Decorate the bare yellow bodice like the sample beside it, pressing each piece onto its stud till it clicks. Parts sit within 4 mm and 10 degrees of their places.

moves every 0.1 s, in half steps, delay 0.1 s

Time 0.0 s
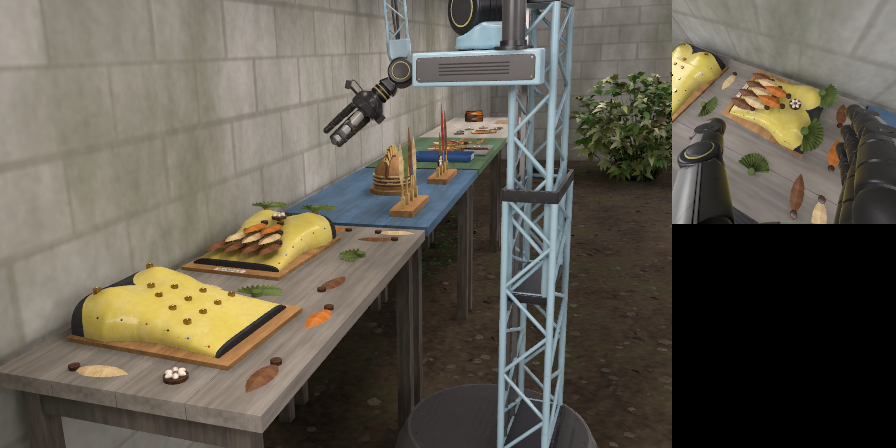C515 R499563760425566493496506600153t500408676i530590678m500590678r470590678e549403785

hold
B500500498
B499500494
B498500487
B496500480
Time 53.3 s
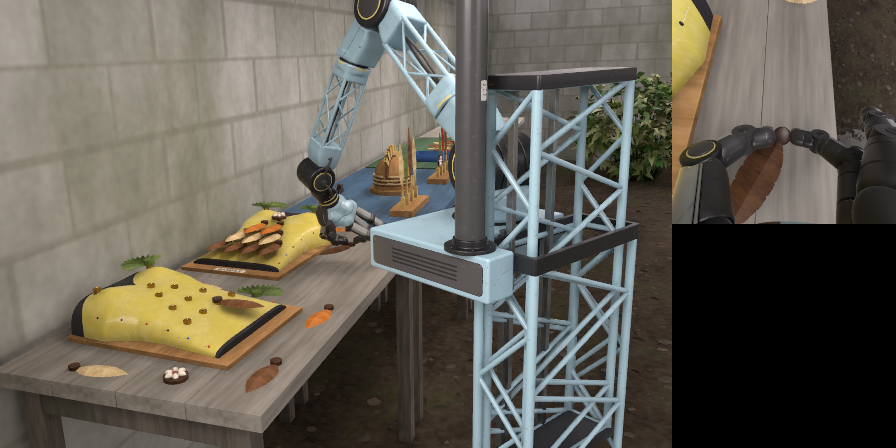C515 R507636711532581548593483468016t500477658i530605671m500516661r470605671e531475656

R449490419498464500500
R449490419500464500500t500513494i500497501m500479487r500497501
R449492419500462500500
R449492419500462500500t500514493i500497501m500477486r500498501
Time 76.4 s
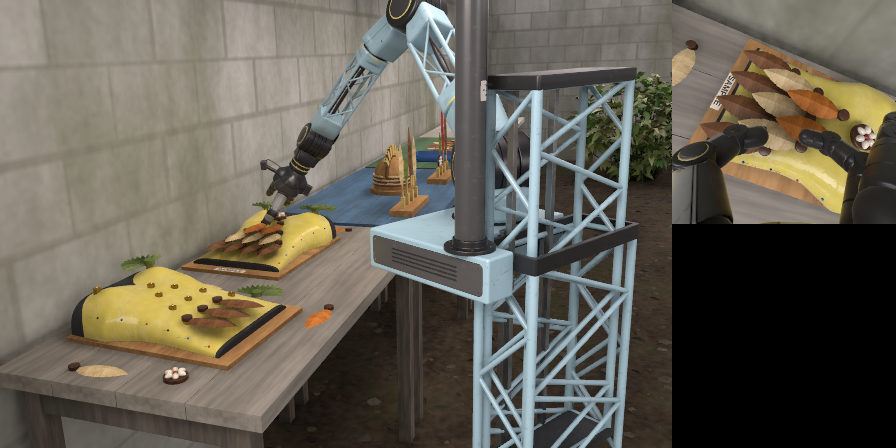C515 R447618730445581519510483598037t500469658i530625657m500528660r470625657e552479669

R521492606502508502500
R523492608500508502500
R523492608500508502500
R523492608502508502500
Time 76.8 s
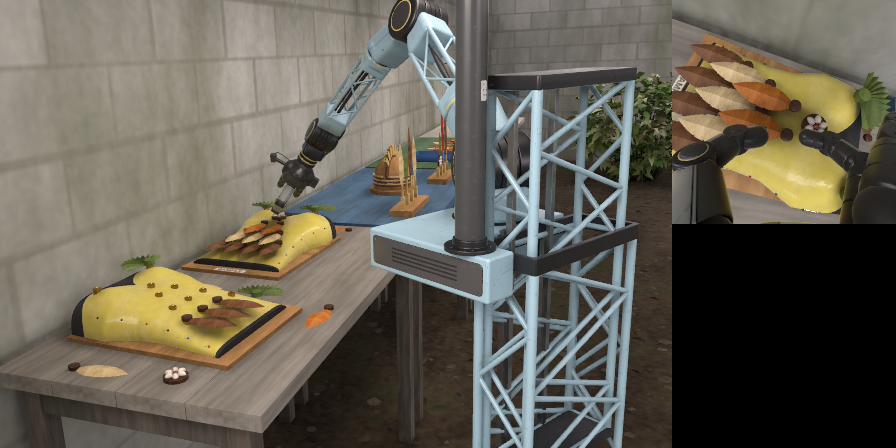C515 R452616753446581523516483597037t500469658i530625657m500528660r470625657e553485674

R523492608502508502500
R523492606502508502500
R523494608502510500500
R521494608502510500500
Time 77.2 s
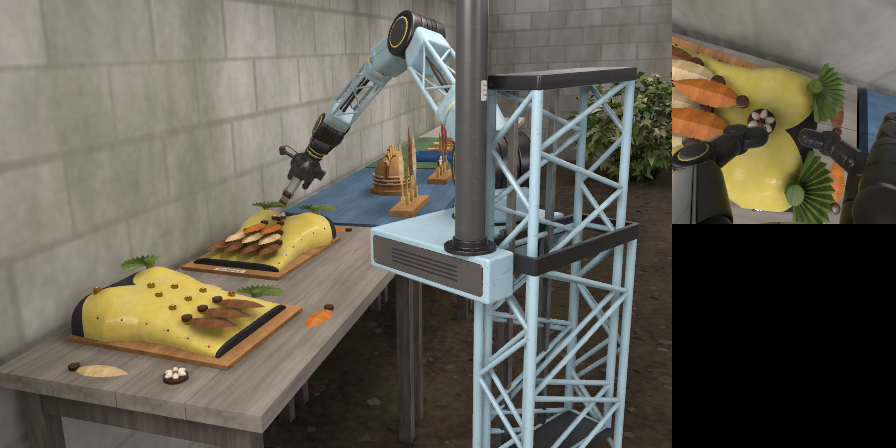C515 R457615777447581526521483596037t500469658i530625657m500528660r470625657e552495681

R521498606502508502500
R523506606502508502500
R522518602502508502500
R517528597502508502500
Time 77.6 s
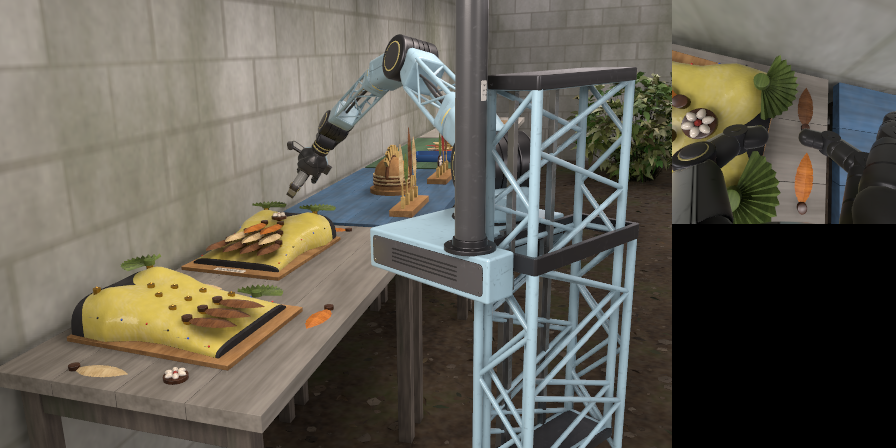C515 R463615800448581529527483595037t500469658i530625657m500528660r470625657e548510688

R514530579502506502500
R511526559502506502500
R505514532
hold
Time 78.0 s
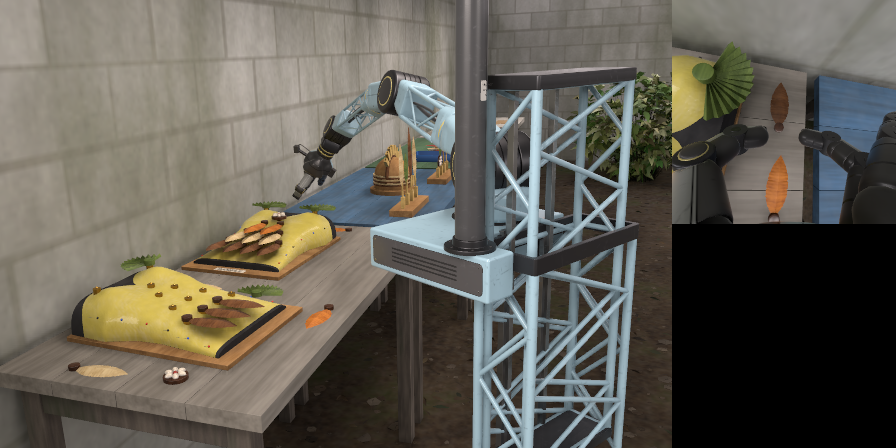C515 R466621818449580531531483594037t500469658i530625657m500529660r470625657e544531694

hold
hold
R491538507
R482578513
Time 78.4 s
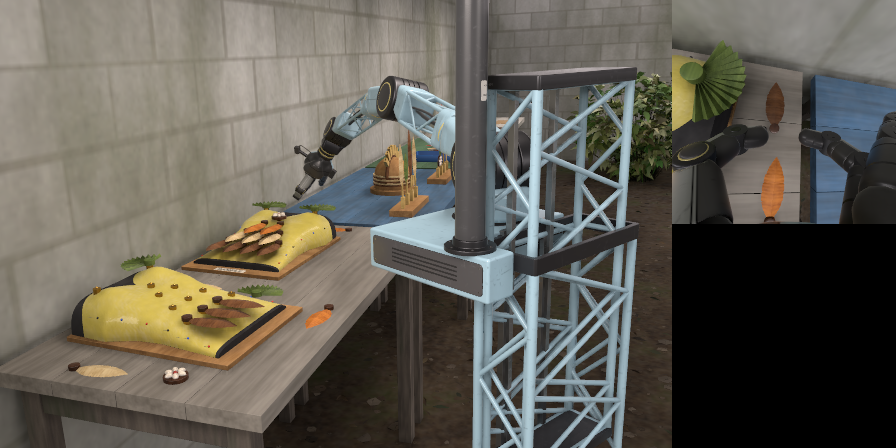C515 R466621819449580532532483593037t500469658i530625657m500529660r470625657e544533694

R478602514
R483592511
R491578505
R496566503
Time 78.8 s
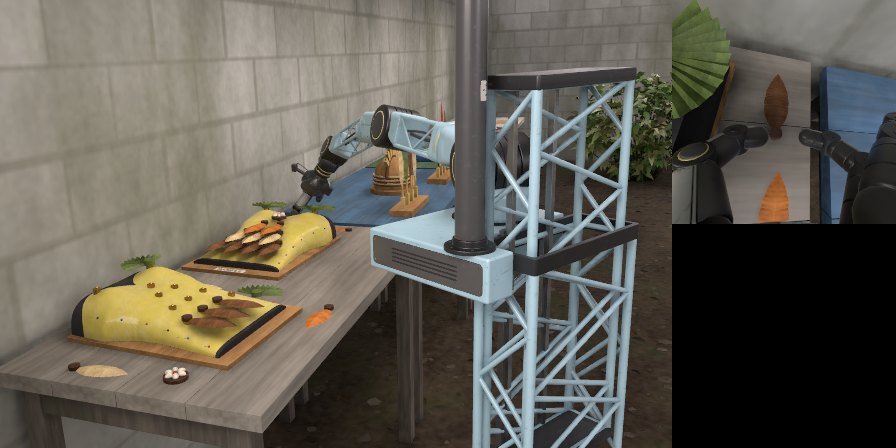C515 R463639822449580532532483593037t500469658i530625657m500529660r470625657e539554695

R498546502
R500528500
R500514500
R500504500
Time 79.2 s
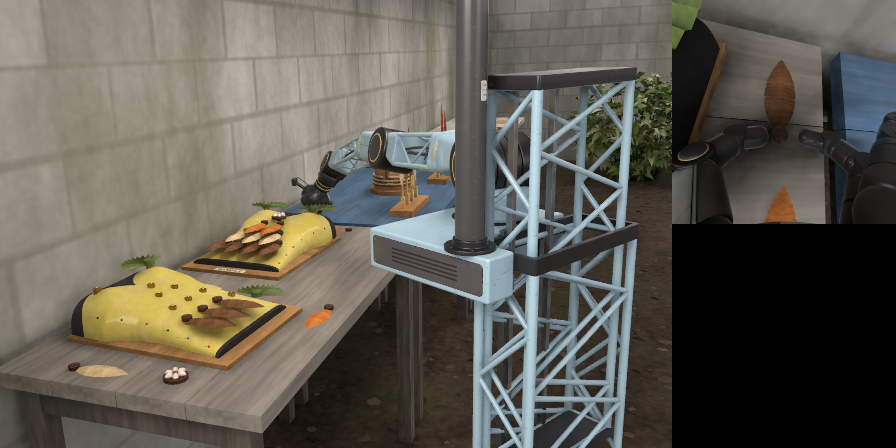C515 R462650822449580532532483593037t500469658i530625657m500529660r470625657e537567694

hold
hold
R500502500t500502500m500498500
R500504500t500506500m500495500
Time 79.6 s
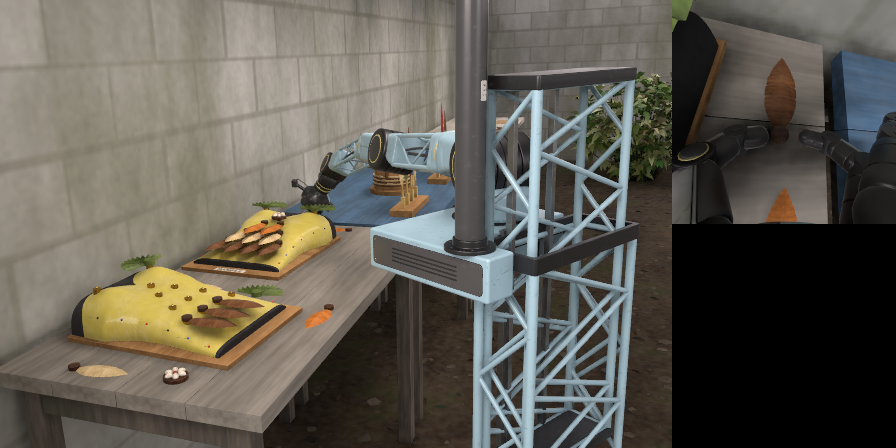C515 R462651822449580532532483593037t500469658i530625657m500529660r470625657e537567694

Rm500495500
Rm500495500
Rm500495500
Rt500502500m500495500
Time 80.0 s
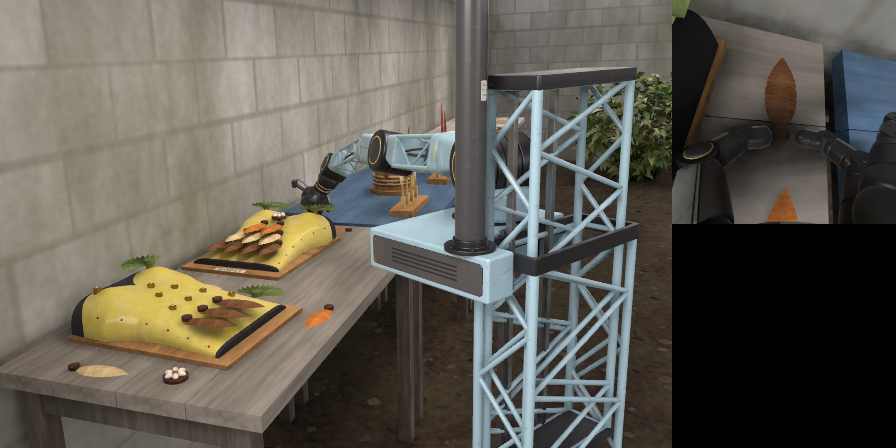C515 R462651822449580532532483593027t500474658i530625657m500524660r470625657e537568694

Rt500503500m500495500
Rt500503500m500495500
Rt500504500m500495500
R500498500t500504500m500495500
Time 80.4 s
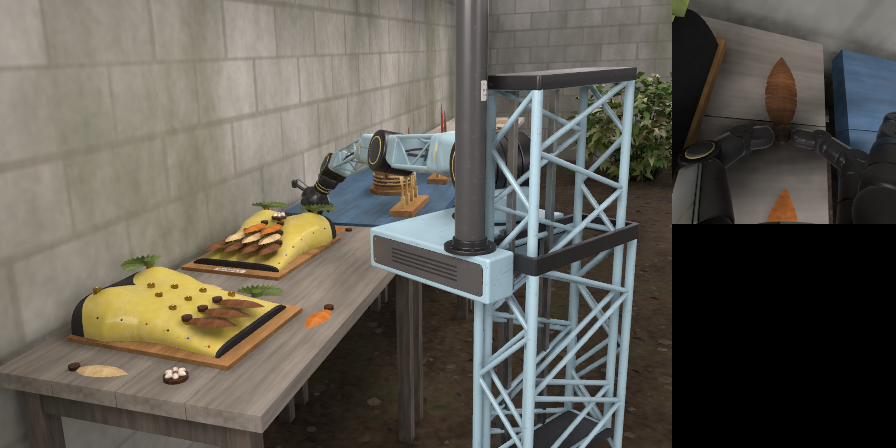C515 R462651822449580532532483593018t500476658i530625657m500518660r470625657e537568694

R500490500t500501499m500496498r500499500
R500476500t500506496i500496503m500487492r500496503
R500452500t500507495i500491507m500486491r500492507
R500428500t500506497m500489494r500492506
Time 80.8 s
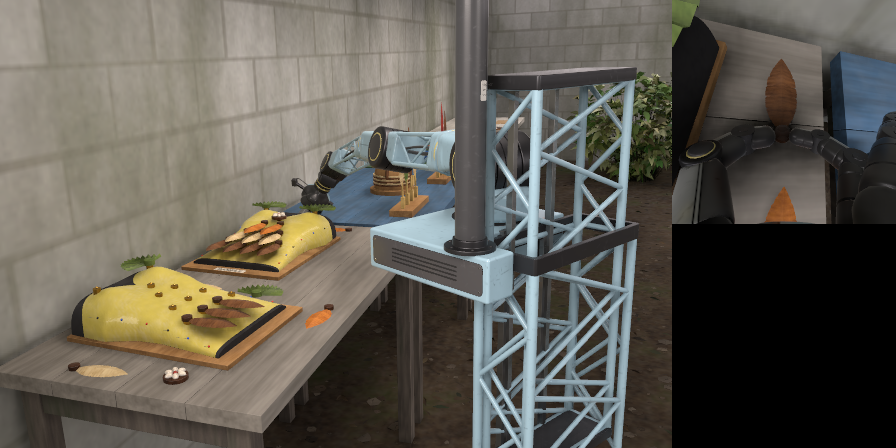C515 R462649822449580532532483593017t500477658i530624658m500516661r470621660e537565695

R501408496500498500500i500492506r500493505
R501394494i500492506r500494504
R500388484500494500500t500507496i500492505m500488493r500492505
R497394470498486498500i500492505m500489494r500492505
